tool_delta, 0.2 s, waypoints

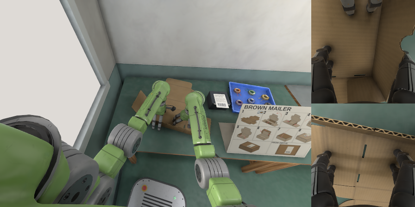R 187 736 387, 0 100 2, -100 -1 10, 126, tips 18 -76 146, 18 73 146, -18 72 147, -18 -75 146. L 25 727 416, -1 99 -13, -28 -12 -95, 126, tips 18 74 147, 18 -76 146, -18 -78 145, -18 74 147. Base. Camera 1530, 0 80 60, 100 0 0

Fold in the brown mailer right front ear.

R507501518500502498492t501519505i500485505m500496502r500509503 L499500515500499498493t500496502i500503501m500506502r500493503
